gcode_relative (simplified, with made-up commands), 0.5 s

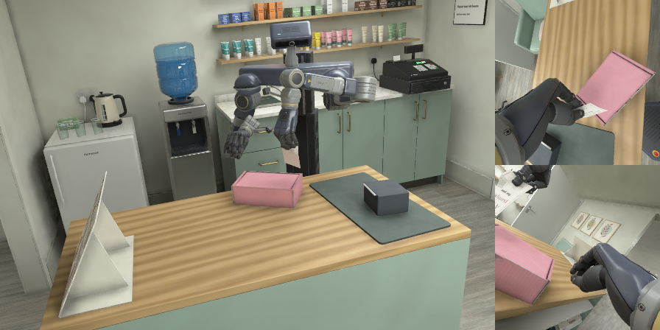R 435 -143 994, 71 0 -70, 70 1 71, 0, tips 15 39 124, 22 51 126, 4 50 125, -13 51 122, -28 53 109. L 539 94 1080, -38 9 -92, -89 25 39, 0, tips 15 -40 125, 21 -48 125, 4 -52 124, -13 -47 122, -28 -49 109. Base. Camera 1919 463 1555, -87 -34 -35, -33 94 -8

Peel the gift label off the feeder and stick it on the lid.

T1 G91 G1 X-0.1 Y-1.2 Z-0.1 A0.0 B0.0 C0.0 S0.5
T1 M100 (thumb) 2.7 22.8 -9.7
T1 M100 (index) -2.2 -13.1 -6.5
T1 M100 (middle) 0.0 -5.8 -2.9
T2 G91 G1 X-5.4 Y-95.6 Z-20.1 A1.1 B1.5 C13.5 S0.0
